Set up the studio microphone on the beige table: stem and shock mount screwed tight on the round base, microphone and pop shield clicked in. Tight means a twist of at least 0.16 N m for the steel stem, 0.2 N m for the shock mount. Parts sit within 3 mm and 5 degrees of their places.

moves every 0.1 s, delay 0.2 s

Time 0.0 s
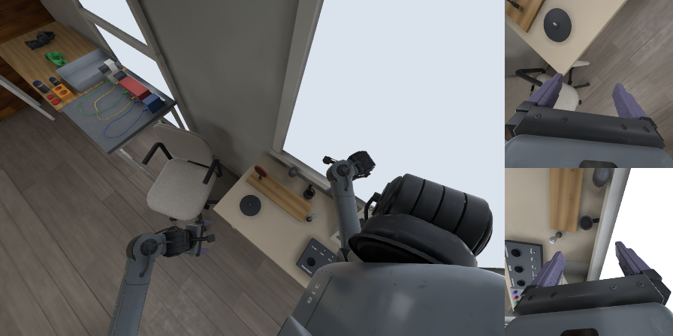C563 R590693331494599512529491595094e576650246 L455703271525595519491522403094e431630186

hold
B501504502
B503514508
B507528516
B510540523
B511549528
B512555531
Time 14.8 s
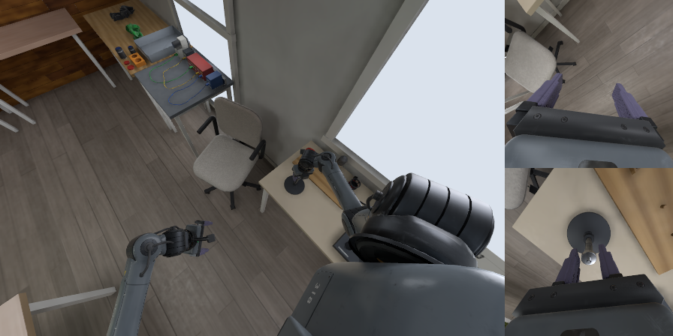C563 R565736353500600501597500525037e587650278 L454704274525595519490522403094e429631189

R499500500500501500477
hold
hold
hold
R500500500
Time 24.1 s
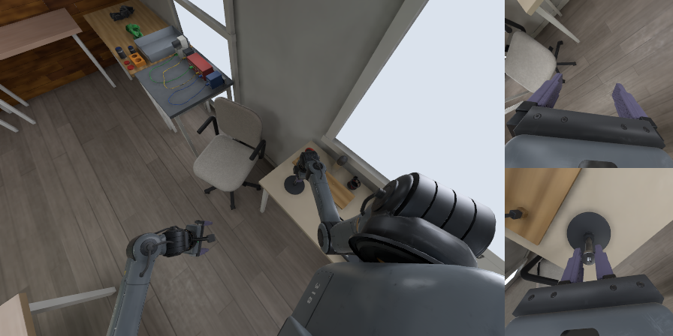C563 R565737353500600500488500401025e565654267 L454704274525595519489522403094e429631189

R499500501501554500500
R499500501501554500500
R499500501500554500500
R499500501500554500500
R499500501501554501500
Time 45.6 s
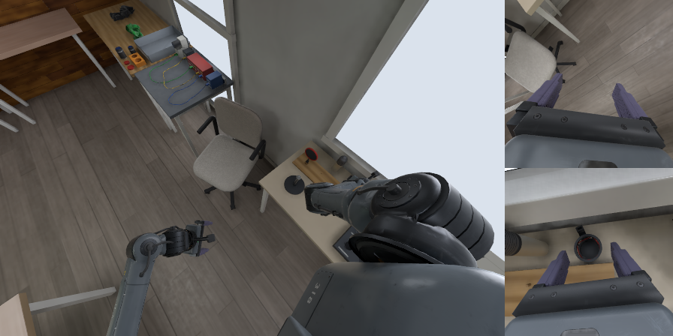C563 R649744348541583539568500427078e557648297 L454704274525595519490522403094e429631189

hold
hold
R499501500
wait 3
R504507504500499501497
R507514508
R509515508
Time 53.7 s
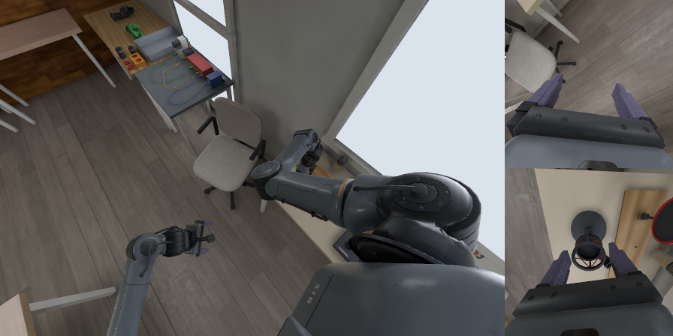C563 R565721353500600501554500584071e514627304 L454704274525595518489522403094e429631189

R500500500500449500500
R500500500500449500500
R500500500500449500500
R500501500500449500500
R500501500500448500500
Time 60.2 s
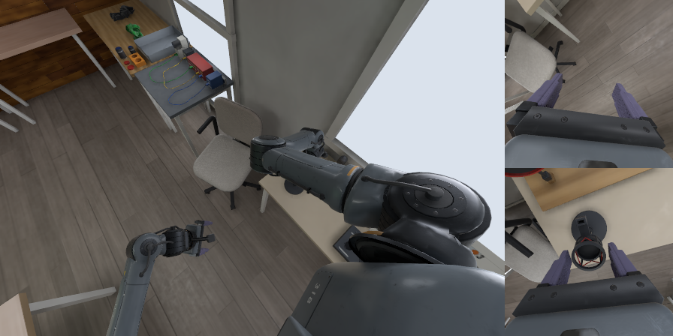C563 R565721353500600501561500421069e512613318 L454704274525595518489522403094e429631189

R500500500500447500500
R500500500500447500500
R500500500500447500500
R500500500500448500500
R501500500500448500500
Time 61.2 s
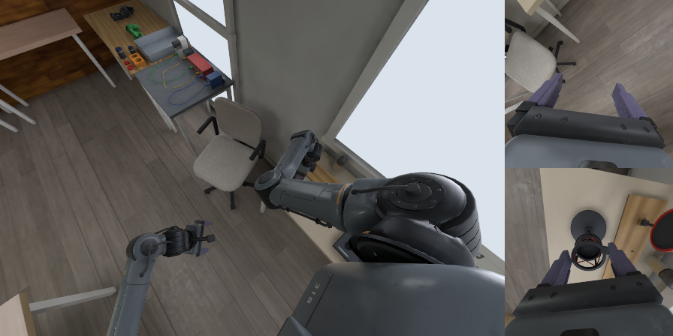C563 R565722353500600500544500590069e517633299 L454704274525595518489522403094e429631189

R500500500500448500500
R500500500500447500500
R500500500500447500500
R500501499500448500500
R500501500500448500500
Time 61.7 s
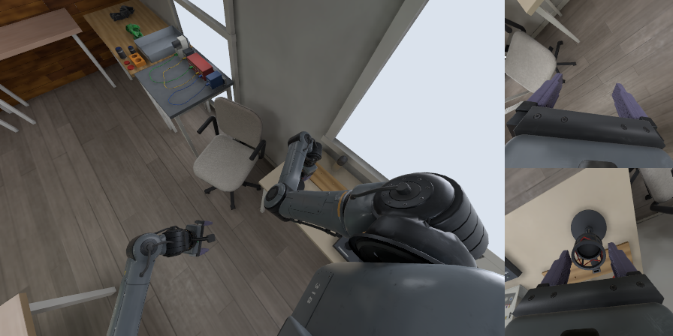C563 R565721353500600500446500584069e524641292 L454704274525595519489522403094e429631189

R500500500500448501500
R500499500500447501500
R501500500500447500500
R501500501501448500500e533514482
R501500502501448500500e545515474
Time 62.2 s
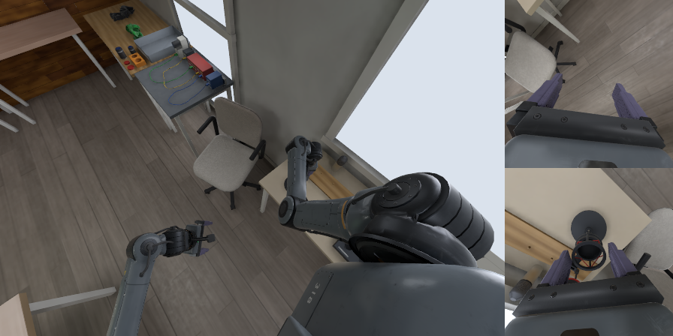C563 R565721353500600500400500498069e535648285 L454704274525595519489522403094e429631189

R501500499500447500500e544512471
R500500498500447500500
R499500500500448501500
R499499501500452501500
R500499500501471501500
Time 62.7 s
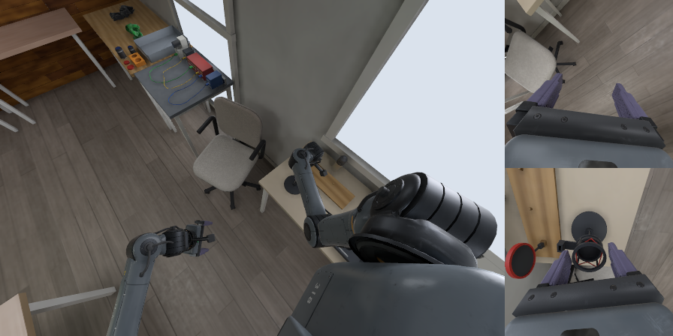C563 R565721353501600500450500414069e555654272 L454704274525595518489522403094e429631189

R500500500501491501500
hold
R500500501500500500477
hold
hold
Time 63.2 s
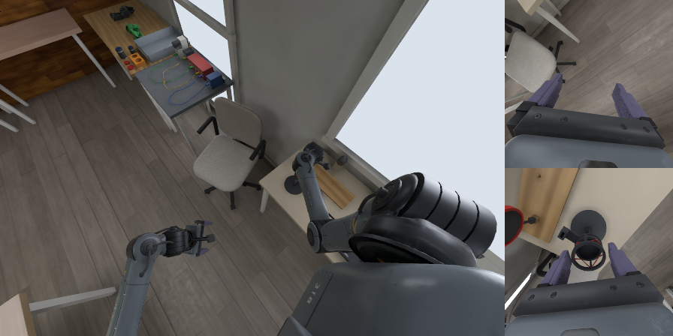C563 R565721353499600500484500401069e558654268 L454704274525595519489522403094e429631189

hold
hold
hold
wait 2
R500500500500524500500
R500500500500547500500
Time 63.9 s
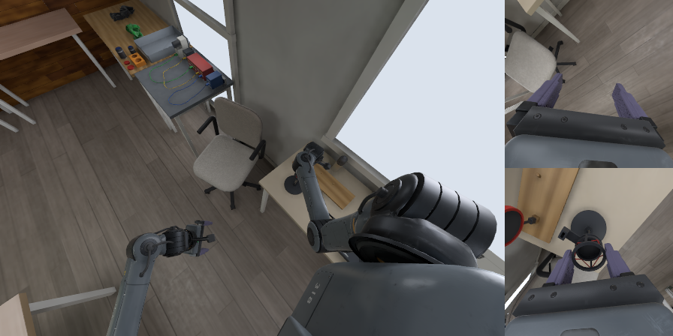C563 R565721353499600500484500401057e558654269 L454704274525595519489522403094e429631189

R500500500500553499500e486498515
R500500500500553500500
R500500500500554500500e487497511
R500500500500554499500
R501500501500554500500
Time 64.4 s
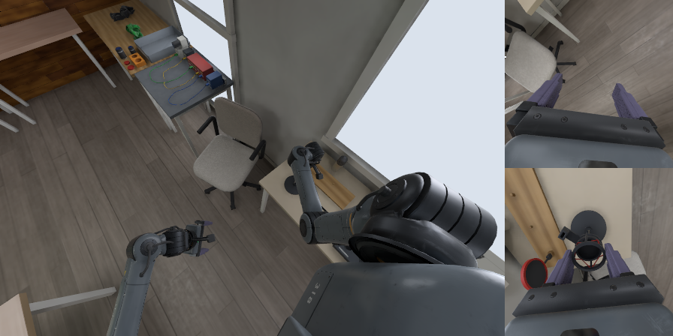C563 R565722353499600500414500449057e552653275 L454704274525595519489522403094e429631189

R501500501500554500500
R500500501500553499500
R501500501500553500500
R501500500500554500500
R501500500500554500500
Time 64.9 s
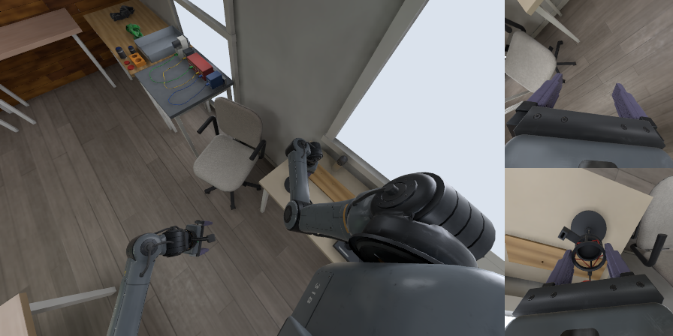C563 R565722353500600500413500549057e540650282 L454704274525595519489522403094e429631189

R501500500500553500500
R501500500499553500500
R501500500500554500500
R501500500500554500500
R501500500499554500500
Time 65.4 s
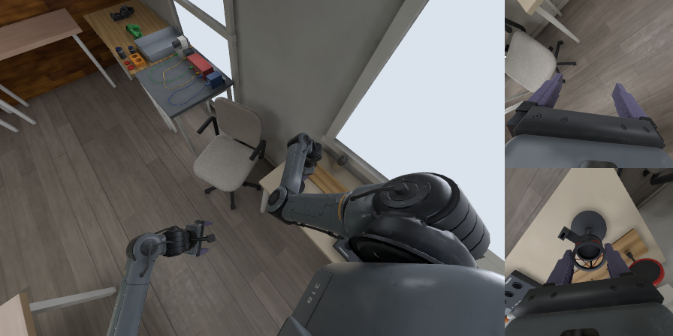C563 R565722353500600501498499600057e526643290 L454704274525595519489522403094e429631189

R501500500499554500500
R501500499500554500500
R501500499500554501500
R501500500500554501500
R500500500500553500500
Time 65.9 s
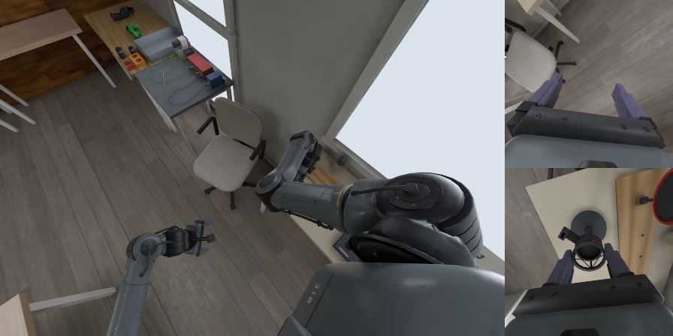C563 R565722353500600501585499552057e518634298 L454704274525595519489522403094e429631189

R500500500500554500500
R500500499500554501500e495485515
R500500499500554501500
R500500500500554501500e496485515
R500500500500554501500e497487513
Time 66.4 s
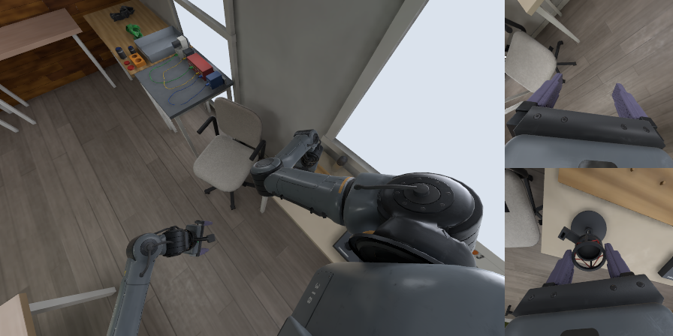C563 R565722353500600500588500453057e513625307 L454704274525595519490522403094e429631189

R500500500500554501500
R500500500500554501500
R500500500501550500512
R500500500501530500500
R500500500500510501500
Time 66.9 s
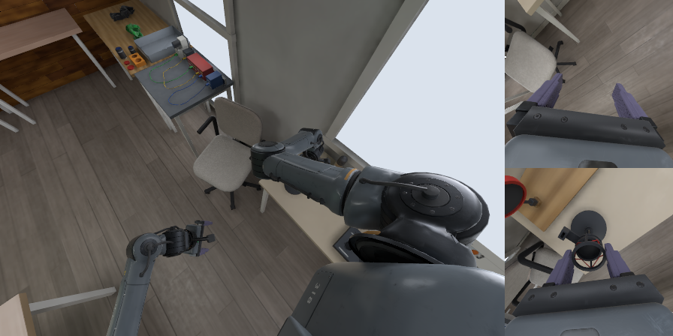C563 R565722353500600500504500400057e512616316 L454704274525595519490522403094e429631189

hold
R499500500501500500500
hold
R500500500500496500500
R501500501500477500500
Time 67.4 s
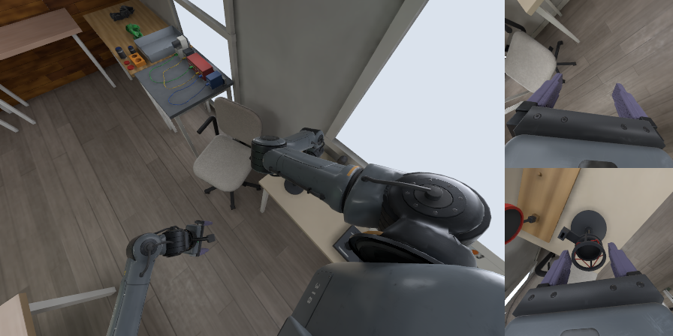C563 R565722353500600500486500401069e512613318 L454704274525595519490522403094e429631189

R500500500500457500500
R499500499500449500500e500521480
R500500500500447500500
R500500500500447500500
R500500501501447500500
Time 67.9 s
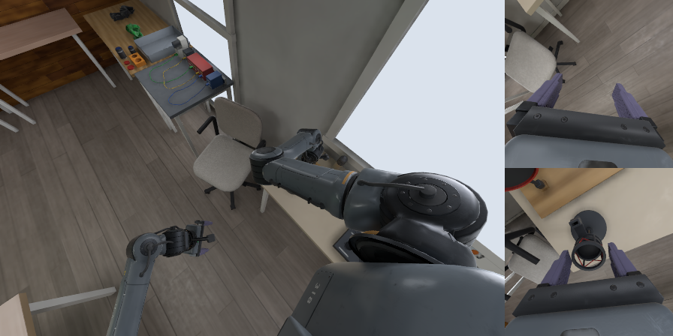C563 R565722353500600500549500413069e512619313 L454704274525595518489522403094e429631189

R500500500501447501500
R500501499500447500500
R501500500500448500500
R500500500500447500500
R500500501500447500500
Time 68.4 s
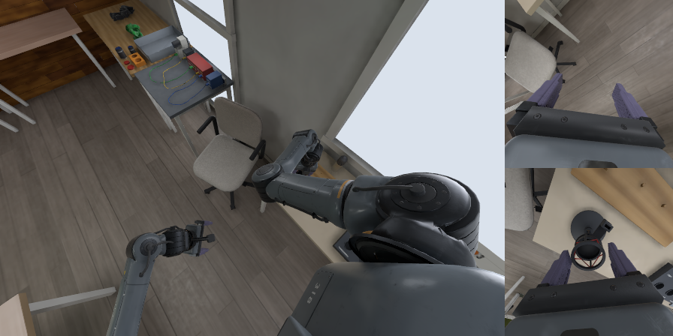C563 R568720352500600500600500497069e518627302 L457702273525595518489522403094e432629188

R500501500500448500500e514516484
R500500500500448500500
R500500499500447500500
R500500500500447501500
R500501500500447501500
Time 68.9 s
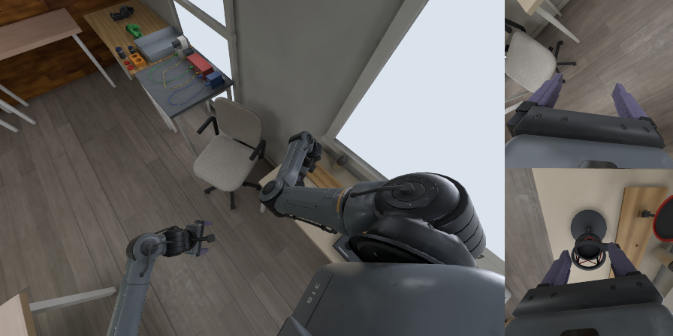C563 R565722353500600500555500583069e521638295 L454704274525595518489522403094e429631189

R501500501500447500500
R500500500500448500500
R500500500500447500500
R500500500500447500500
R500500500500448501500
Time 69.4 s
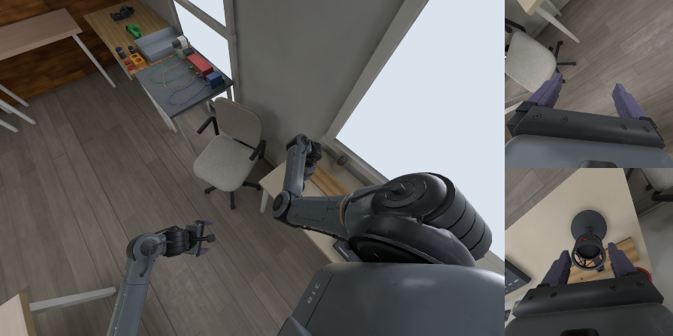C563 R565722353500600500458500591069e530645287 L454704274525595519489522403094e429631189

R501500501501448501500e535514481
R501500501501447500500e545516473
R501501498500447500500
R500500499500448500500
R499499501500448501500
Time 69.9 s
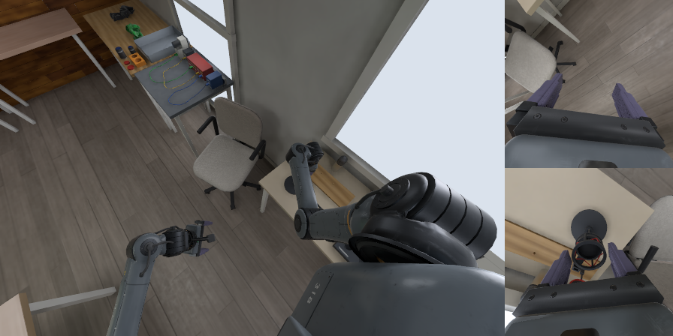C563 R565722353500600500401500511069e548652277 L454704274525595518490522403094e429631189

R499500500500447501500
R500500500501448500500
R500499500501448500500
R500500500500448501500
R501500501500448501500
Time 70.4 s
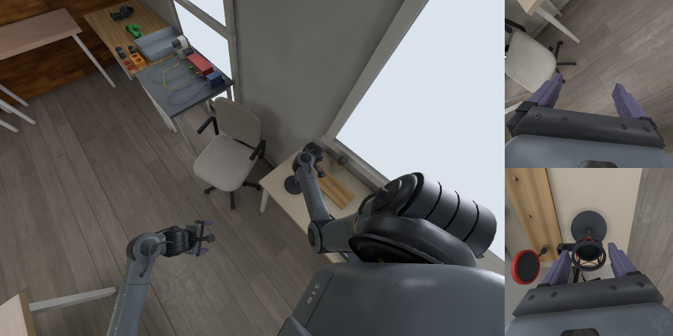C563 R565722353500600500439500421069e558654268 L454704274525595519489522403094e429631189

R500500501501448500500
R500500500501448500500
R500500499500452501500
R500500500500470501500
hold
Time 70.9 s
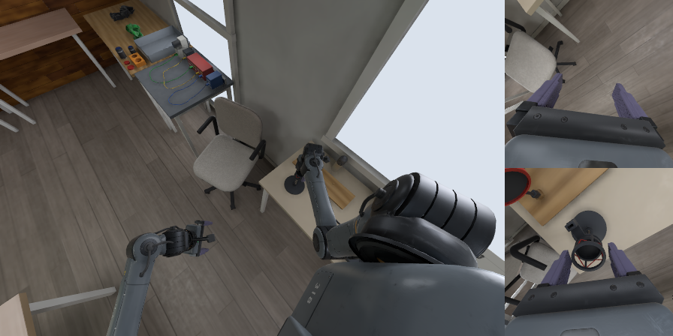C563 R565722353500600500535500406069e561654264 L454704274525595518489522403094e429631189

R500500500500499500500
R500500500500500500477
hold
hold
hold
hold
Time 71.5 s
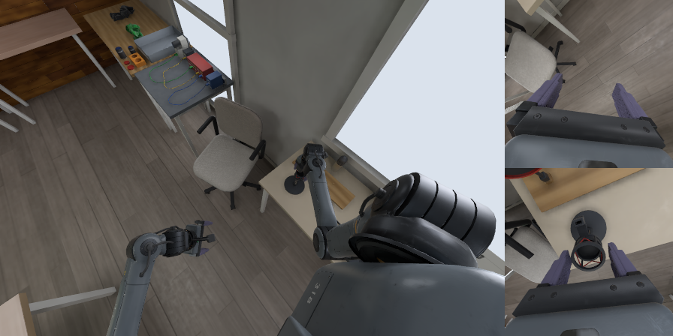C563 R565722353500600500551500414069e561654263 L454704274525595519489522403094e429631189

hold
hold
hold
R500500500500523500500
R500500500500547500500
R500500500500554500500
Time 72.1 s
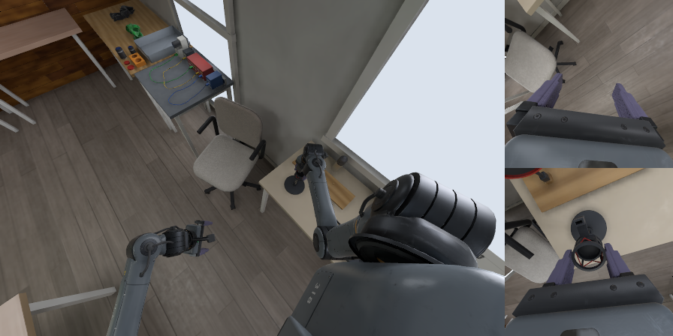C563 R565722353500600500546500411057e562654263 L454704274525595519489522403094e429631189

R500500500500554500500e493500508
R500500500500553500500
R500500500500553500500
R500500500500554500500
R500500500500554500500
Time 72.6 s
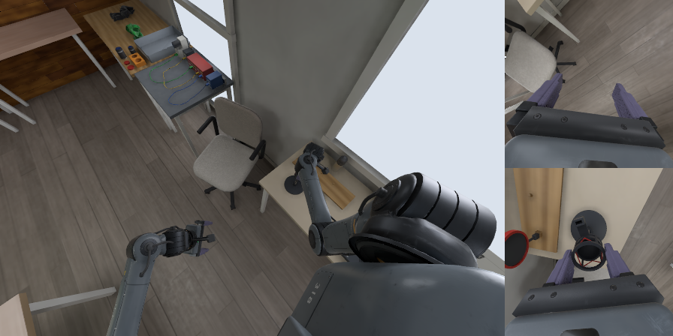C563 R565722353499600500448500415057e559654266 L454704274525595519489522403094e429631189

R500500500500553500500e488498516
R501500500500553500500
R500500500499554500500
R501500501499554500500
R501500501500554500500
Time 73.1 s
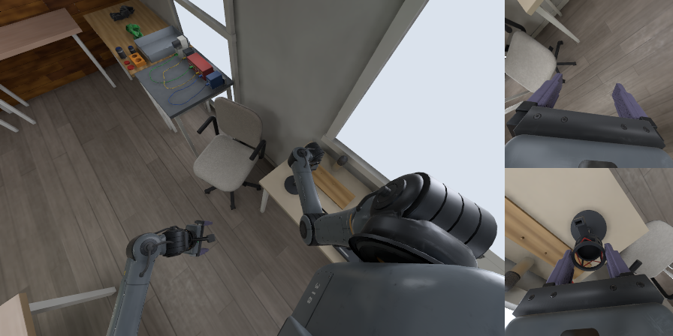C563 R568720352500600501400500502057e555652272 L457702273525595519489522403094e432629188

R501500500500553500500
R501500500500553500500
R501500500500554500500
R501500500500554500500
R501500500500553500500
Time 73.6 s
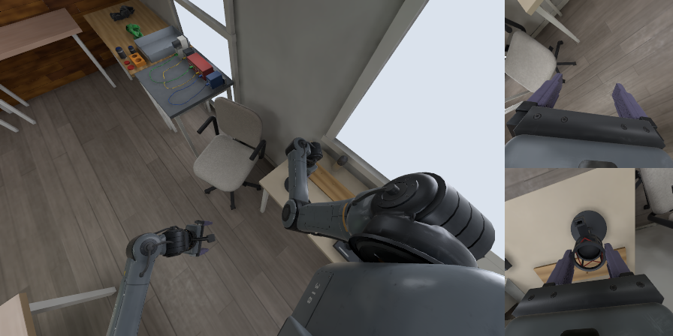C563 R568720352500600500452500588057e541647281 L457702273525595519489522403094e432629188

R501500500500553500500
R501500500500554500500
R501500500500554500500
R501500500500554500500
R501500500500554500500
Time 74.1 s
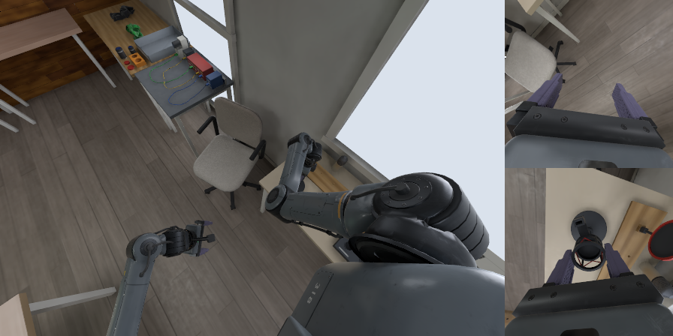C563 R565722353500600500551500586057e525642291 L454704274525595519489522403094e429631189

R501500499500554500500
R501500499500554500500
R501500499499553500500e492486514
R501500499499553500500
R500500499500554500500
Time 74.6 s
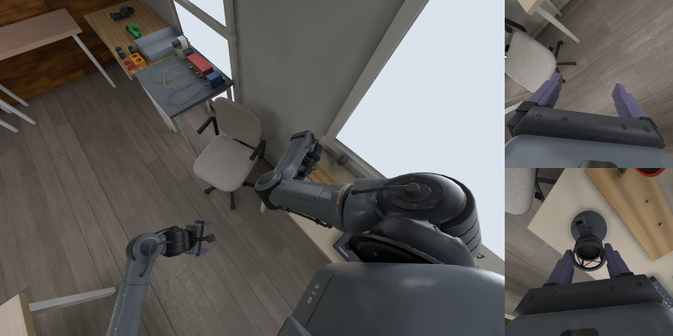C563 R568720352500600501600500499057e520631298 L457702273525595519489522403094e432629188

R500500499500554500500
R500500500500550501512
R500500500500531501500
R500500500500511500500
hold
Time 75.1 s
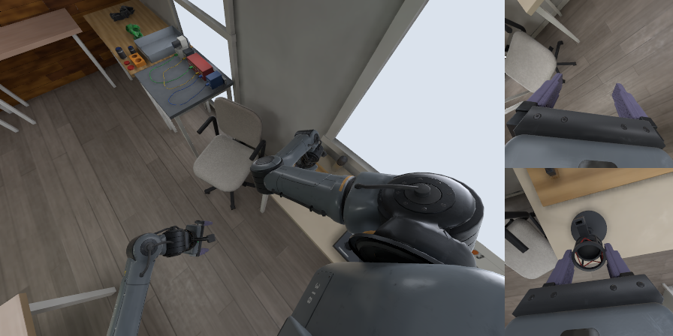C563 R565722353500600500556500417057e513624308 L454704274525595519489522403094e429631189

hold
hold
R500500500500496500500
R500500500500476500500
R500500500500456500500
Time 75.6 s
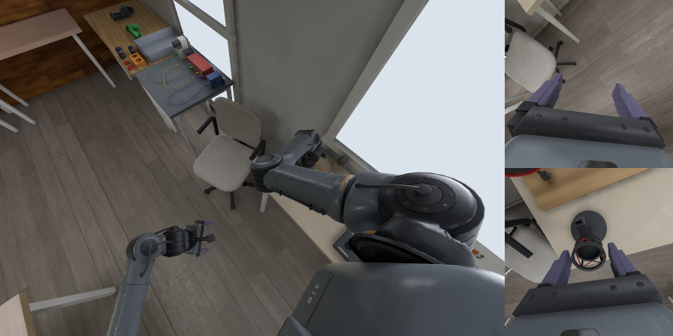C563 R565722353500600500553500415069e513623309 L454704274525595519490522403094e429631189

R499500500500448500500e508519482
R499500500500447501500
R500501499500446501500
R500500500500446500500
R500500500500447500500
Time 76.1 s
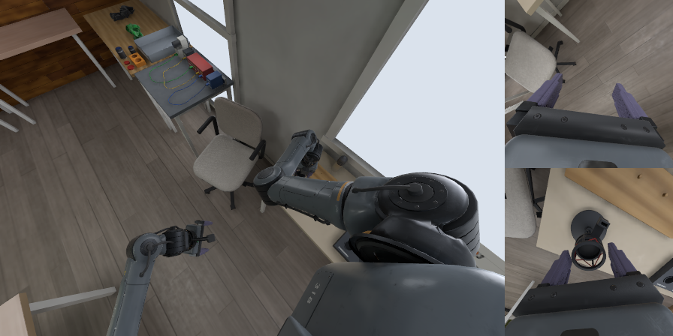C563 R565722353500600500599500485069e516631302 L454704274525595518489522403094e429631189

R500500500500446500500
R500500500500446500500
R500500500500446501500
R500500500500446501500e519516484
R501500500501447500500
